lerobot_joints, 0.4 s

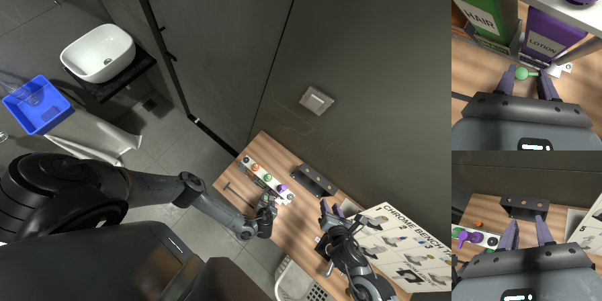R joints 70 68 -122 117 10 -32 -100, 472 -265 1115, 70 25 -67, 34 -94 0, 36. L joints 21 -7 -95 57 42 -67 -113, 369 -96 917, 60 13 -79, 20 -98 -1, 45. Torso joints 709. Base. Camera 200 34 1813, 24 21 -95, 66 -76 0
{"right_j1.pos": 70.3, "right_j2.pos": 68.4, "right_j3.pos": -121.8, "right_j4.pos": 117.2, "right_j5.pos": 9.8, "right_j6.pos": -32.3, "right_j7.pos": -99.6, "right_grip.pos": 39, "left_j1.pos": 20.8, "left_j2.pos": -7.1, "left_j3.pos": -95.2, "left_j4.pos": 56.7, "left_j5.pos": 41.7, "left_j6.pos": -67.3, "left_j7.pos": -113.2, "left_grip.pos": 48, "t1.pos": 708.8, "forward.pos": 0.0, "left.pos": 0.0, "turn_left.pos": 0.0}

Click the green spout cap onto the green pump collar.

{"right_j1.pos": 70.2, "right_j2.pos": 68.2, "right_j3.pos": -121.8, "right_j4.pos": 117.2, "right_j5.pos": 9.9, "right_j6.pos": -32.4, "right_j7.pos": -99.6, "right_grip.pos": 39, "left_j1.pos": 23.1, "left_j2.pos": -3.5, "left_j3.pos": -100.1, "left_j4.pos": 66.4, "left_j5.pos": 46.1, "left_j6.pos": -72.7, "left_j7.pos": -116.6, "left_grip.pos": 36, "t1.pos": 708.8, "forward.pos": 0.1, "left.pos": -0.1, "turn_left.pos": 0.0}
